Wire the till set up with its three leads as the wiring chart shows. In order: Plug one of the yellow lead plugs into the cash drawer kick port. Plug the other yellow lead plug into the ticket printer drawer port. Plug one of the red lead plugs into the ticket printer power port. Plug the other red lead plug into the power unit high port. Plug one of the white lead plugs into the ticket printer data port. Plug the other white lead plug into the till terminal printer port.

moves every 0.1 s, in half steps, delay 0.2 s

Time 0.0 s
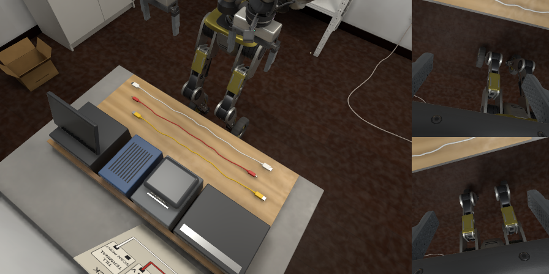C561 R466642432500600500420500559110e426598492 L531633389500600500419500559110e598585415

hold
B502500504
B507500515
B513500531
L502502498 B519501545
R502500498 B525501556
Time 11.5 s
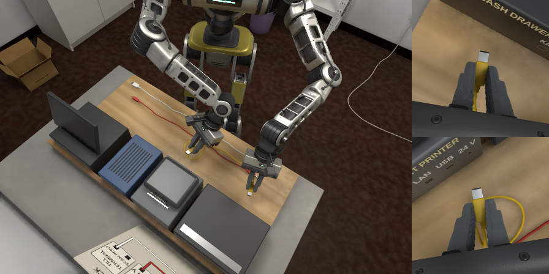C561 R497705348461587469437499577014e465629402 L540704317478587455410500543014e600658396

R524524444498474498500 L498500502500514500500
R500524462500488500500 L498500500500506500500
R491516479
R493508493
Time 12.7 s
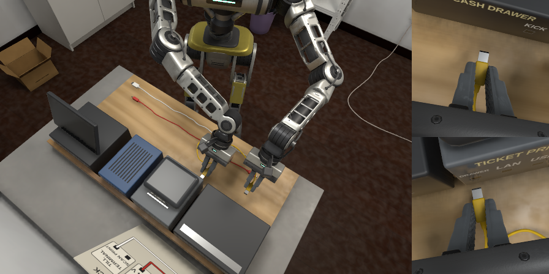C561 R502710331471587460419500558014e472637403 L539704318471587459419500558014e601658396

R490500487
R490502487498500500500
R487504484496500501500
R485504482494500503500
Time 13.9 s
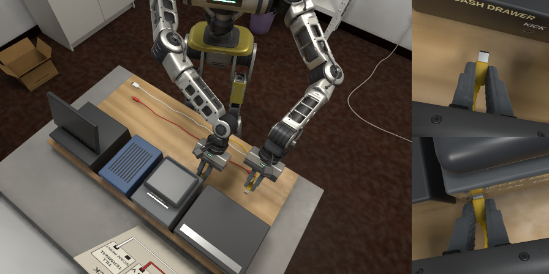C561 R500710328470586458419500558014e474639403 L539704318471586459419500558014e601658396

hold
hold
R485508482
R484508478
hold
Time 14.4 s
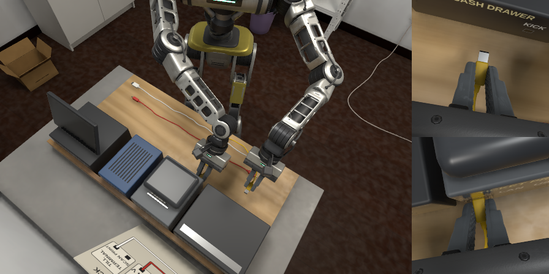C561 R500710327470586458419500558014e474639403 L539704318471586459419500558014e601658396

R485508482
R490504489498500500500
R495500497500500498500
R498500500
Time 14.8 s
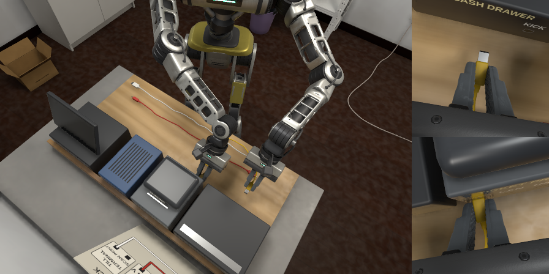C561 R500710327470586459419500558014e474639403 L539704318471587459419500558014e601658396

R500500502502500498500 L500500500
hold
hold
R500500502
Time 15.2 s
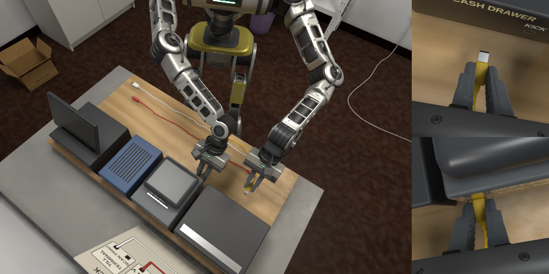C561 R500710327472587459419501558014e472638403 L539704317471587459419500558014e601658396

hold
R500500502500500500510
R500500502500500500509
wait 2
R500496502
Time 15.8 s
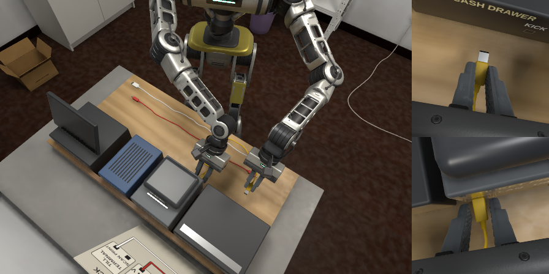C561 R500710328472587459419501558023e472638403 L539704318471587459419500558014e601658396

R506484509
R507470517500502500500 L498500502
R494462539500512500500 L489502508
R473464561500524500500 L476504514
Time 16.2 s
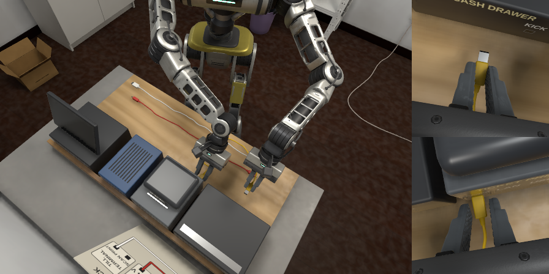C561 R500706329471587459419501558023e470635403 L539704318471587459419500558014e601658396

R456478568500534500500 L457506521
R447492565500536500500 L445510525
R455500552502530500500 L444516517500500498500e470504491
R471500533502520502500 L450520506
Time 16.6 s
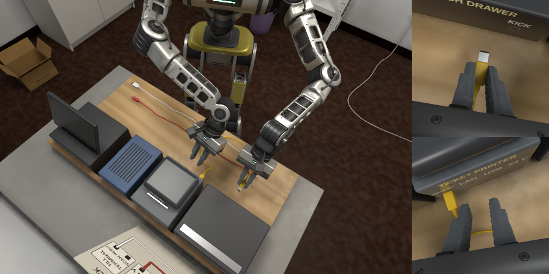C561 R491701344462587467435501576023e459627402 L529706322471587459419500558014e598659396

R486502516502510502500 L467518495
L483514493
L493506495
R500500500500500500500 L498502498
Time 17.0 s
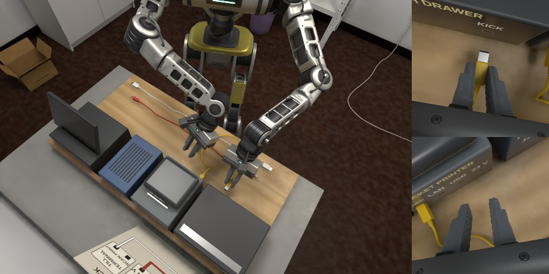C561 R489701347460587470440500580023e456626403 L523710322471587459419500558014e591660394

hold
hold
L494500491
L489500481
L486498478
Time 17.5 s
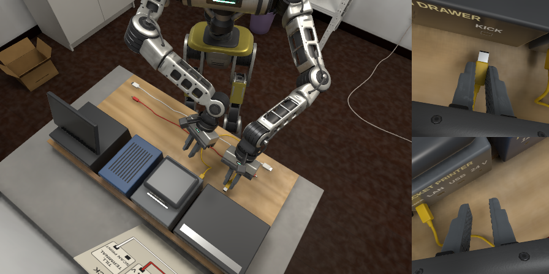C561 R489701347460587470440500580023e456626403 L523710321472587459419501558014e590660393

L487498482
L489500483
L490500485
L490500487498500502500
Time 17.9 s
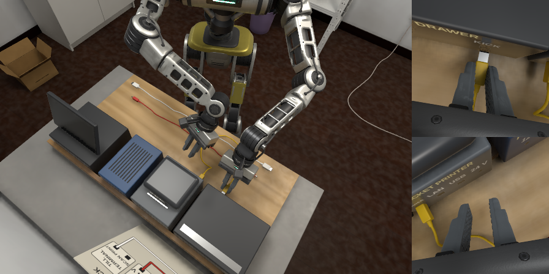C561 R489701347460587470440500580023e456626403 L520710317471587459419500558014e584659392

L490504485
L489504483496500503500
L487506484494500503500
L489506483
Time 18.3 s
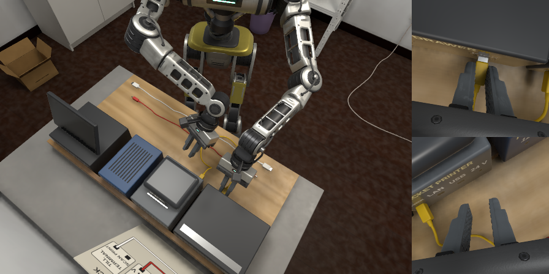C561 R489701348460587470440500580023e456626403 L519710315471587459419500558014e582659392

L492506489
hold
hold
L490508485
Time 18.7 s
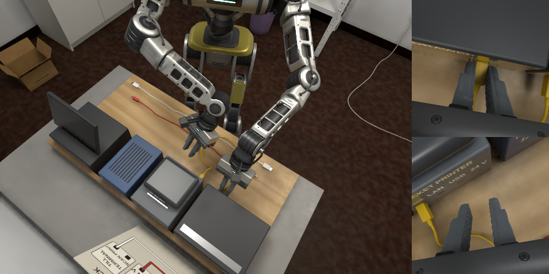C561 R489701348460587470440500580023e456626403 L518710314470586458419500558014e581659392

L487508480496500503500
hold
hold
L492504489498500502500
L497502496500500500500
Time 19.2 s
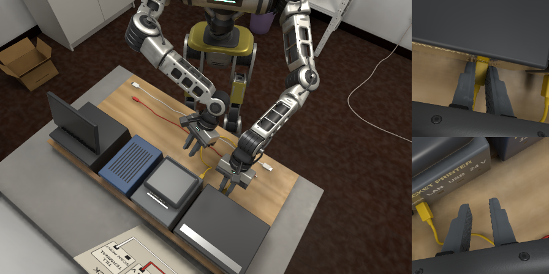C561 R489701348460587470440500580023e456626403 L518710314471586459419500558014e580659391

L500500500
L500500502500500500500
hold
hold
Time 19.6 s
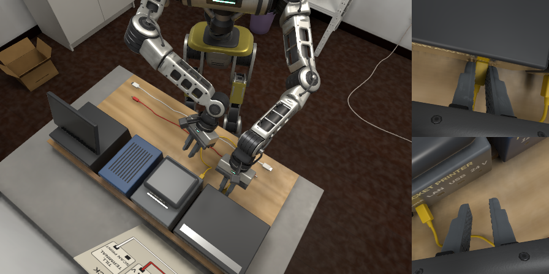C561 R488701347460587470440500580023e456626403 L518710314471587459419500558014e581659391

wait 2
R500500500500500500509 L500500502500500500510
L500500502500500500509
hold
L502500500
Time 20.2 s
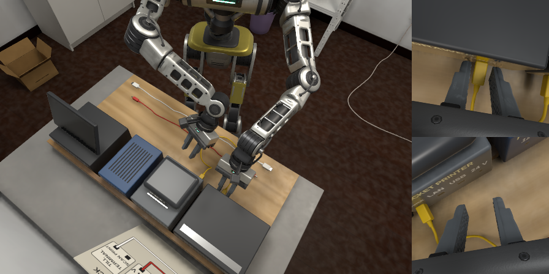C561 R488701347460587470440500580032e456626403 L518710314471587459419500558023e581659391

R493500509500504500500 L505492503
R479502523500514500500e488488502 L508476511
R461502547500526500500e472484504 L515464518500494500500
R440502570500540500500 L522462525500480500500
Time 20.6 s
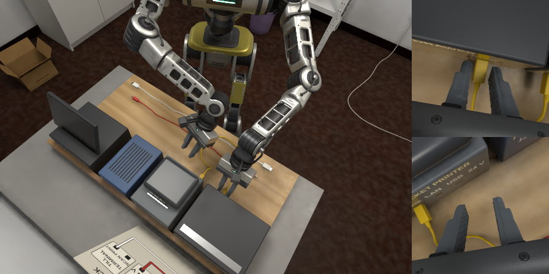C561 R486701351458587473446500584032e455625403 L519706316471587459418500558023e583658391

R425502589500550500500 L526472526502464500500
R418502598500556500500 L526488524502452500500
R417502602500558500500 L526502522500446500500
R417504604500558502500 L526504522500444500500e500504502
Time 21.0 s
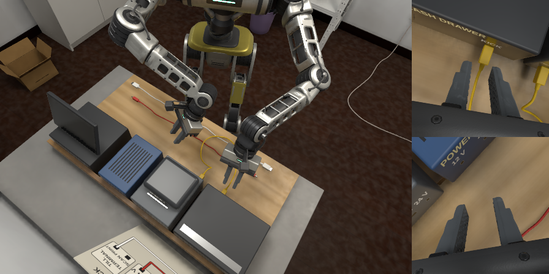C561 R472702367452587487476501597032e442622406 L524701321482587454407500537023e590658392

R417504604500558502500 L528502522500442500500e494502499
R417502602502558500500 L528502522500442500500e488504498
R419502602502558500500 L526504524500442500500
R421504601500558500500 L524502525500442500500
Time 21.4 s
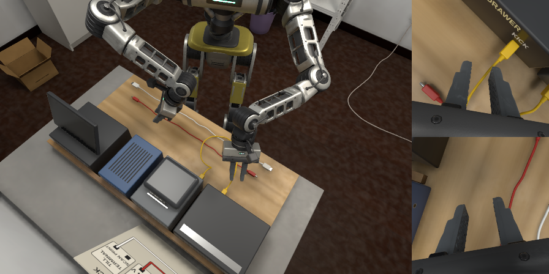C561 R454702390451587509518501598032e424621414 L530702326503587450400500495023e589659393

R427508592500552500500 L526502526500442500500
R439516576502542500500 L526502526500442500500
R456522553502528502500 L526504526500442500500
R474524530 L524504527500444500500
